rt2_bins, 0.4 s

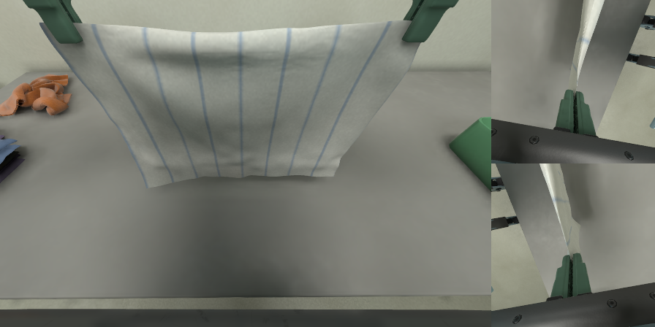R 455 -174 312, 0 0 -100, 100 1 1, 3. L 450 180 312, 0 -1 -100, -100 -1 0, 2. Base. Head 0 52. Camera 228 0 372, 62 0 -78, 0 -100 0

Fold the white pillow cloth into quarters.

0 128 128 128 128 128 128 255 128 128 128 128 128 128 255 128 128 128 128 128
